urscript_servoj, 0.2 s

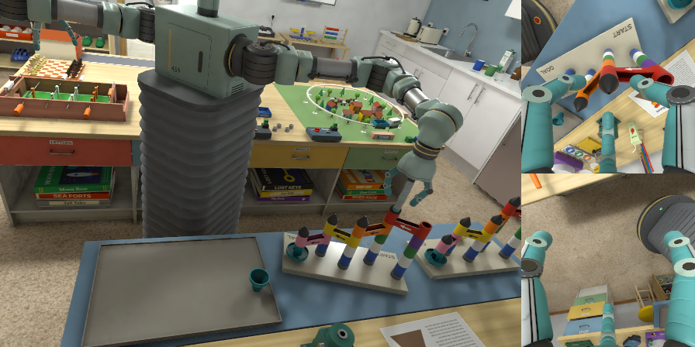R joints 96 25 73 115 35 124 -95, 164 -587 368, 0 0 -100, 0 100 0, 142, tips 0 -82 147, 71 41 147, -71 41 147. L joints 83 128 -89 90 -118 103 50, 39 718 277, 0 0 -100, -50 87 0, 63, tips 0 40 147, 34 -20 146, -34 -20 146. Torso joints 441. Base. Camera 906 669 777, -76 -33 -55, -50 85 17
servoj([1.6824, 0.4295, 1.2814, 2.0078, 0.6152, 2.1706, -1.6567]) # right
rq_move(0) # right
set_thumb([0.000, -0.082, 0.147]) # right
set_index([0.071, 0.041, 0.147]) # right
set_middle([-0.071, 0.041, 0.147]) # right
servoj([1.4428, 2.2421, -1.5483, 1.5767, -2.0538, 1.7968, 0.8648]) # left
rq_move(142) # left
set_thumb([0.000, 0.040, 0.147]) # left
set_index([0.034, -0.020, 0.146]) # left
set_middle([-0.034, -0.020, 0.146]) # left
set_torso([0.441])
set_base([0.000, 0.000, 0.0000])

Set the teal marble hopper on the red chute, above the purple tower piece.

servoj([1.6783, 0.4293, 1.2846, 2.0084, 0.6186, 2.1708, -1.6565]) # right
servoj([1.3759, 2.2306, -1.4076, 1.6594, -2.0662, 1.9055, 0.8970]) # left
rq_move(139) # left
set_middle([-0.035, -0.020, 0.146]) # left
set_torso([0.443])
set_base([0.000, 0.000, 0.0001])
